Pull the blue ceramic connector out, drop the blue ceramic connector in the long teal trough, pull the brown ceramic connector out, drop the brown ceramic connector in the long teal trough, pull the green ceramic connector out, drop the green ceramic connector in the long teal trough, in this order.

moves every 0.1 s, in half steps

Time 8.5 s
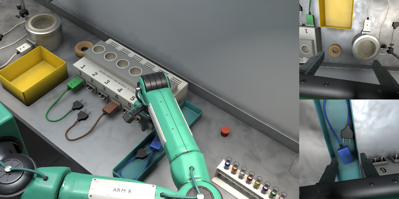C548 R507747432500600500422500562051e531694340 L410694541501600500429500571110e322670537

R429462560e508478585
R419482568499502498500
R418494571
R419504568
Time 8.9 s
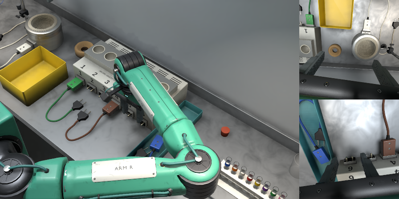C548 R490744446501600499422501563051e532691361 L410694541501600500429500571110e322670537

R419508568
R422516565503500501500e479502601
R429522560e479504588
R445522545e480512570
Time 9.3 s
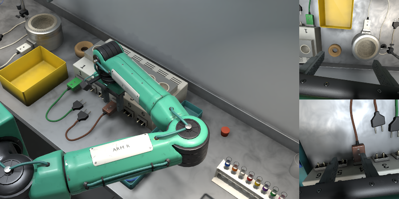C548 R474748460501600500423501563051e528692382 L410694541501600500429500571110e322671537

R462518530
R481512512
hold
hold
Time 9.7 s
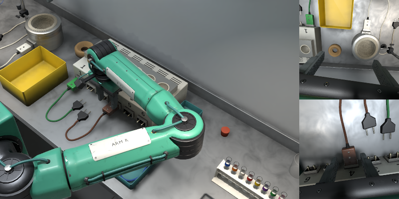C548 R471750463500600500423500563051e526693388 L410694541501600500429500571110e322670537

hold
hold
R499520498500502500500
R499542498
